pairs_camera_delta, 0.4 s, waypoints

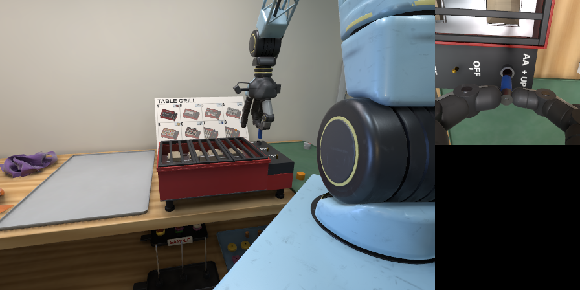R 153 -60 821, 0 95 30, -21 -30 93, 9, tips 0 -18 157, 30 95 177, 0 14 160, -30 94 176. Base. Camera 372, 0 -95 -30

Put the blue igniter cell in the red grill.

position x=-3 y=+3 z=+0 rotation rx=-0.1 ry=-0.1 rz=+0.3 grip=-9 thumb thumb_x=+0 thumb_y=+4 thumb_z=-2 index index_x=+0 index_y=+0 index_z=+0 middle middle_x=+0 middle_y=-8 middle_z=-4 ring ring_x=+0 ring_y=+0 ring_z=+0 | base forward=+0 left=+0 turn_left=+0.0
